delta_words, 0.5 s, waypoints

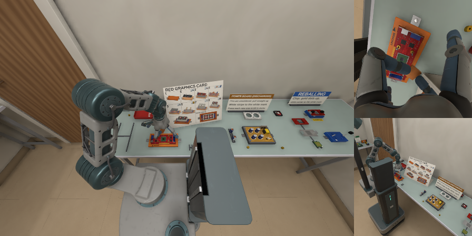R -101 683 418, -1 100 0, 38 0 93, 21, tips 0 -19 127, 107 0 151, 0 20 127, -107 0 151. Base. Head -90 52. Camera 747, 0 79 62, 100 0 0

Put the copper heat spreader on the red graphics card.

R right 7 down 15 near 31 ccw 22 close 15t500501499i500500500m500497498r500500500 B500500500
